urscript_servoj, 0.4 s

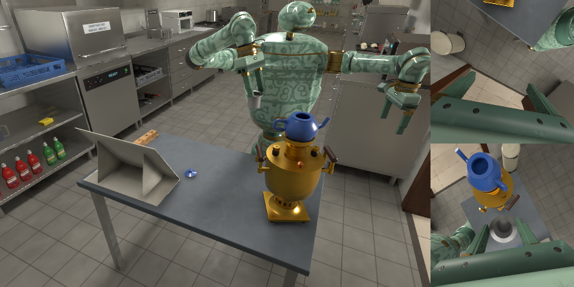R joints 110 40 -69 87 142 -122 40, 539 -182 484, 20 27 -94, 81 -59 0, 57. L joints 108 46 -84 82 143 -131 -8, 542 304 383, -1 1 -100, -100 4 1, 110. Torso joints 319. Base. Camera 1390 -265 788, -85 -6 -52, -7 100 0
servoj([1.9112, 0.6900, -1.2112, 1.5269, 2.4719, -2.1267, 0.7023]) # right
rq_move(123) # right
servoj([1.8808, 0.8062, -1.4747, 1.4295, 2.4957, -2.2900, -0.1347]) # left
rq_move(0) # left
set_torso([0.319])
set_base([0.000, 0.000, 0.0000])

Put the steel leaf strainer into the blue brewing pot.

servoj([2.0117, 0.2981, -1.2212, 1.0609, 2.4575, -2.1741, 0.5830]) # right
rq_move(146) # right
